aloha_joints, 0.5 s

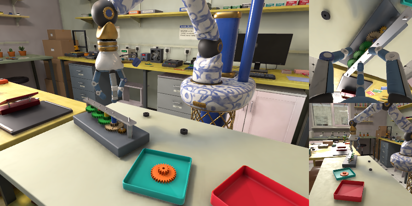R joints 12 36 -8 87 6 58 -20, 550 -155 130, -1 1 -100, 100 -3 -2, 46, tips 0 -31 147, 27 15 147, -26 15 146. Torso joints 567. Camera 945 296 327, -77 -53 -36, -57 82 1
[0.205, 0.631, -0.148, 1.524, 0.103, 1.009, -0.354, 0.32, 0.000, -0.031, 0.147, 0.027, 0.015, 0.147, -0.026, 0.015, 0.146, 0.567]

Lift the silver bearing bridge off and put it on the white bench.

[0.192, 0.746, -0.169, 1.359, 0.132, 1.058, -0.227, 0.32, 0.000, -0.031, 0.147, 0.027, 0.015, 0.147, -0.026, 0.015, 0.146, 0.567]
